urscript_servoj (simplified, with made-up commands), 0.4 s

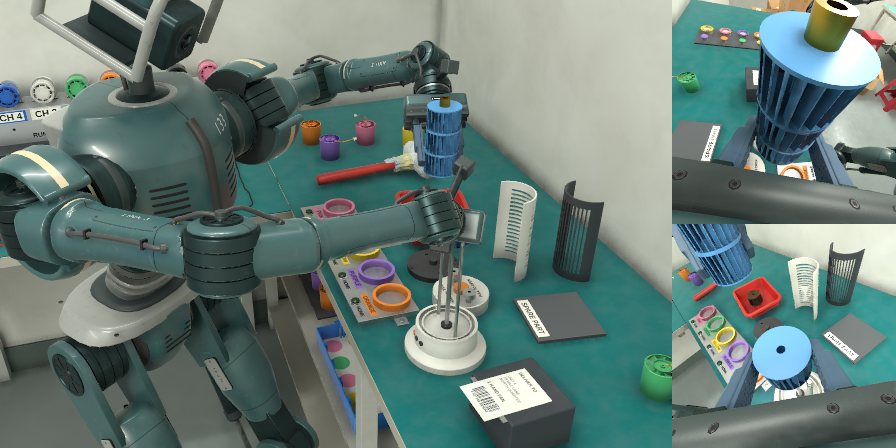R joints 97 -3 -102 67 -30 43 -63, 436 244 254, -23 80 -56, 96 28 0, 57. L joints 122 114 -104 121 -53 68 -45, 348 359 308, 50 -67 -54, -80 -60 0, 56. Torso joints 405. Base. Camera 867 -685 871, -50 70 -52, 82 57 -2
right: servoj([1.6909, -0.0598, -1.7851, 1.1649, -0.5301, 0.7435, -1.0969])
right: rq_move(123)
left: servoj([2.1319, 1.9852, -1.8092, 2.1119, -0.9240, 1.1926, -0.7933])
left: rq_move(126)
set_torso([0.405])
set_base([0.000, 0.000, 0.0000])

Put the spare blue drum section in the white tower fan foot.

right: servoj([1.5455, -0.0772, -1.8124, 1.1221, -0.5794, 0.6979, -1.1869])
right: rq_move(132)
left: servoj([2.1320, 1.9850, -1.8099, 2.1103, -0.9230, 1.1929, -0.7950])
left: rq_move(136)
set_base([0.000, 0.000, 0.0001])
